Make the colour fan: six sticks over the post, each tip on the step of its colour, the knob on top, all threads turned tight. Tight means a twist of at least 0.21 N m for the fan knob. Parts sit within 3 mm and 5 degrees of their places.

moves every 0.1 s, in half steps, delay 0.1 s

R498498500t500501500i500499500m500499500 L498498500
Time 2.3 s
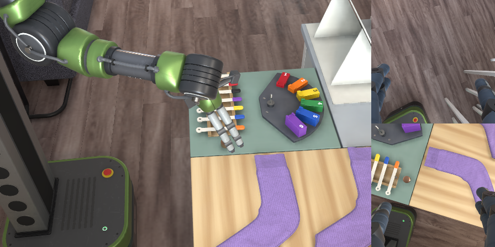C545 R504699443528595510540497408126t500425646i512574647m488574647e415638453 L445699668527591530590488459126t500575645i512426647m488426647e372646582

R486498500502502498500t500509500i500491500m500491500 L491496489504508498500
R467498498503502492500t500512500i500488500m500488500 L478494471509520495500
R441500496506504485500t500511500i500489500m500489500 L467492450513532490500
R417502495507506479500t500510499i500490499m500490499 L460490439517540490500
R401504495509510477500t500511500i500489500m500489500 L459488435519544488500
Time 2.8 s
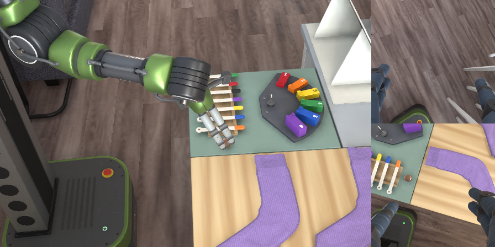C545 R498699443533594511538497408107t500437646i512561647m488561647e410640454 L442698663533589531585487448126t500575645i512426647m488426647e370646579

R390506494511510474500t500511500i500489500m500489500 L459488435519546488500
R388506494511510472500t500512500i500488500m500488500 L459490435519546488500
R389508496511510472500t500511500i500489500m500489500 L459492435519546488500
R389512496511510472500t500511500i500489500m500489500 L459494435519546490500
R389514496511510472500t500511500i500488500m500488500 L459494435517546490500
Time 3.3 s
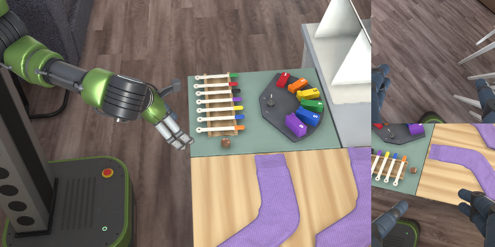C545 R477700442550585515531498405074t500454646i512545647m488545647e386646463 L434696650550581530563490423126t500575645i512426647m488426647e366645567

R391516496511510472500t500511500i500488500m500488500 L459494435517544490500
R397518497511510474500t500512500i500488500m500488500 L459494435517544488500
R411518497507508479500t500512500i500488500m500488500 L460496437517544488500
R429518499506508483500t500513500i500488500m500488500 L462496440517542488500
R452514500504506487500t500513500i500488500m500488500 L472498453513532492500
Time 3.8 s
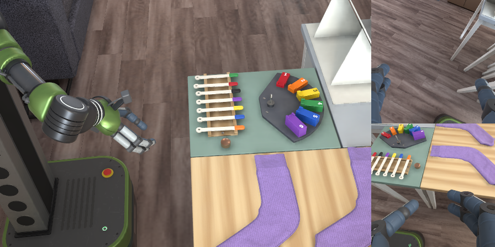C545 R457703441565574517525500403040t500471646i512528647m488528647e370645477 L426695637564574522536497407126t500575645i512426647m488426647e365644558

Rt500509497i500493498m500493498
Rt500504500i500496500m500496500
R496500501500500500500t500507497i500494498m500494498 L498500496
Rt500515494i500488496m500488496
Rt500503499i500497499m500497499
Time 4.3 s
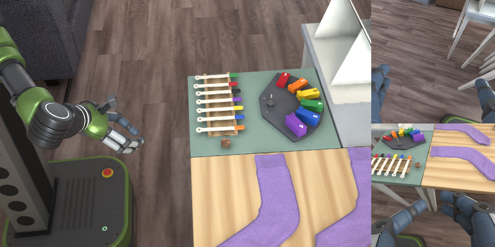C545 R453705441569571516523500403017t500483644i512517646m488517646e368645481 L424695632568571518525500403126t500575645i512426647m488426647e366643555

Rt500507497i500494498m500494498
Rt500491504i500506503m500506503
R498500498
L496500501
hold
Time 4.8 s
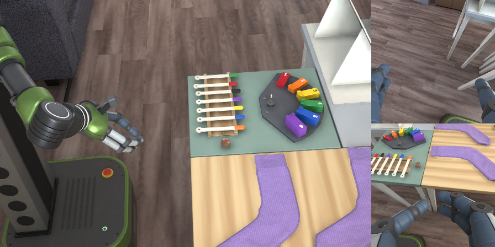C545 R453705441569571516523500403015t500484644i512516646m488516646e368645481 L424695632568571518525500403126t500575645i512426647m488426647e366643555

hold
R498498500
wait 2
B501500501
B507502506
B519506515
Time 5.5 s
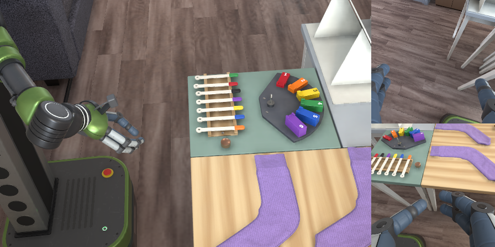C545 R453705441569571516523500403018t500482645i512517647m488517647e369645481 L423695632568571518525500403126t500575645i512426647m488426647e366643555

B532511525
B542515533
B550518539
B555520543
L500500504 B557521545
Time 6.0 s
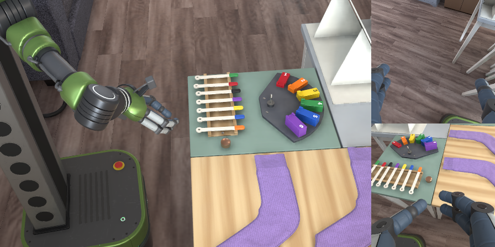C545 R477705458567571523533500405018t500482645i512517647m488517647e389645490 L429695646566571525535500406126t500575645i512426647m488426647e379643564

B554520544
B549518540
B542515534
B533512526
B521507517
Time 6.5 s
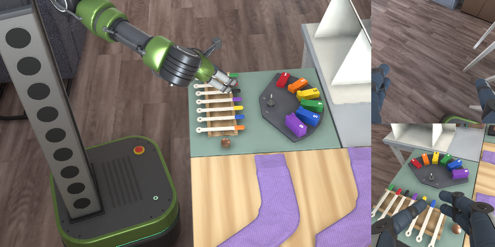C545 R512705492562571533547500412018t500482645i512517647m488517647e420645510 L436695670561571534549500413126t500575645i512426647m488426647e399643581

B509503508
hold
hold
hold
hold
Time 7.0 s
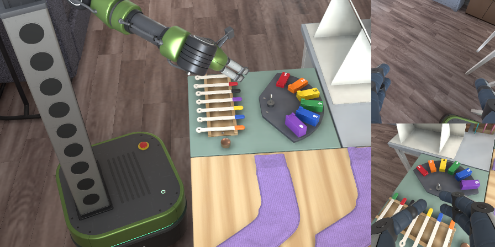C545 R517704499561571535549500413018t500482645i512517647m488517647e425645514 L436694674560571536552500414126t500575645i512426647m488426647e403643584

hold
hold
hold
hold
hold
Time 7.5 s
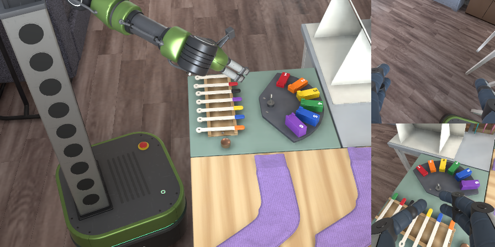C545 R518705499561571535549500413018t500482645i512517647m488517647e426645514 L436695675560571536551500414126t500575645i512426647m488426647e402643584

hold
R498508500e500508500 L498508500e500508500
R500518500e500518500 L500518500e500518500
R500526500e500526500 L500526500e500526500
R500520500e500522500 L500520500e500522500
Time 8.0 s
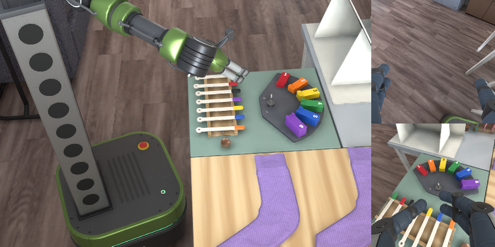C545 R518706499561571535549500413018t500482645i512517647m488517647e426646514 L436696674560571536551500414126t500575645i512426647m488426647e402644584

hold
hold
hold
R491508519496506510500
R482514540493514521500
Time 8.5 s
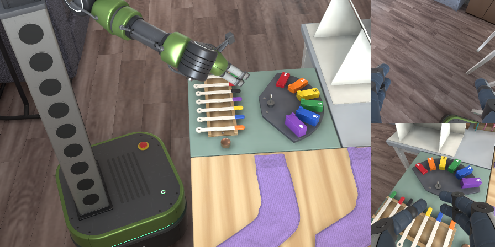C545 R518708499561571535549500413018t500482645i512517647m488517647e426648514 L436698674560571536551500414126t500575645i512426647m488426647e402647584

R475520557491520531500
R472522564490524535500
R469526568488526537500
R469528570488526537500
R469530568488526537500
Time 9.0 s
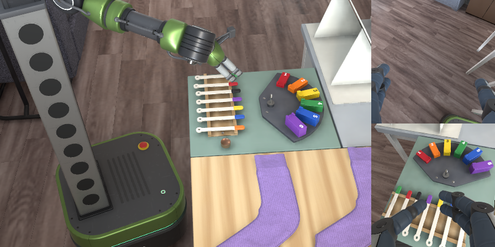C545 R514713509550584523538503407019t500482645i512517647m488517647e416646514 L436698674560571536551500414126t500575645i512426647m488426647e402647584

R471532566490526537500
R472536564490526537500
R474540565490528539500
R474544563490528539500
R477548559490526539500
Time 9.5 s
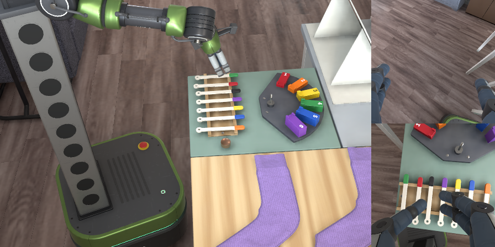C545 R507720522529595508519502402019t500482645i512517647m488517647e411646506 L436698674560571536551500414126t500575645i512426647m488426647e402647584

R480556551490526539500
R483560544490524537500
R489558533492520527500
R491550519495512517500
R494532509496506510500
